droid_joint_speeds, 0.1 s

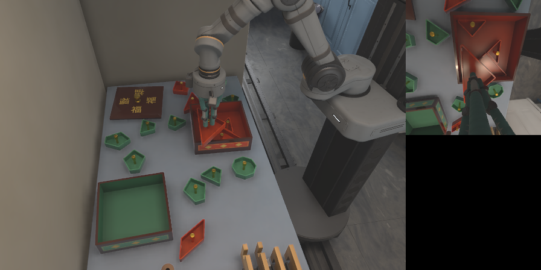R joints -14 31 25 112 -12 49 29, 536 -63 122, 0 1 -100, -87 -50 -1, 12. Torso joints 743. Base. Camera 792 654 856, -22 -65 -73, -95 31 0

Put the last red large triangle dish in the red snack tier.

[0.34, -0.01, 0.13, -0.15, 0.07, 0.05, -0.56, 0.93, 0.000, 0.000, 0.000, 0.00]
